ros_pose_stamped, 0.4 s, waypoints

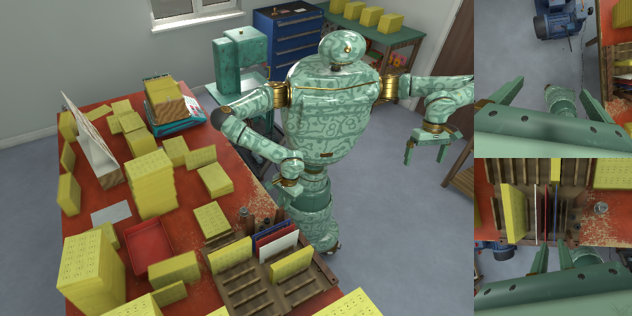R 443 -257 263, 9 -9 -99, -79 -62 -1, 19. L 407 246 412, 24 0 -97, 1 -100 0, 110. Base. Camera 1126 -437 1156, -73 1 -68, 6 100 -4
right_pose: {position: {x: 0.4429, y: -0.2569, z: 0.2627}, orientation: {x: 0.897, y: -0.438, z: 0.059, w: 0.022}}
right_gripper: {position: 0.0193}
left_pose: {position: {x: 0.4074, y: 0.2461, z: 0.4125}, orientation: {x: 0.992, y: 0.007, z: 0.123, w: 0.000}}
left_gripper: {position: 0.1100}
base: {forward: 0.0000, left: 0.0000, turn_left: 0.000}

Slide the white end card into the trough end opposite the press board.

right_pose: {position: {x: 0.5079, y: -0.2525, z: 0.1985}, orientation: {x: 0.833, y: -0.553, z: 0.003, w: -0.001}}
left_pose: {position: {x: 0.4075, y: 0.2459, z: 0.4123}, orientation: {x: 0.992, y: 0.007, z: 0.123, w: 0.000}}
base: {forward: 0.0001, left: 0.0003, turn_left: 0.000}
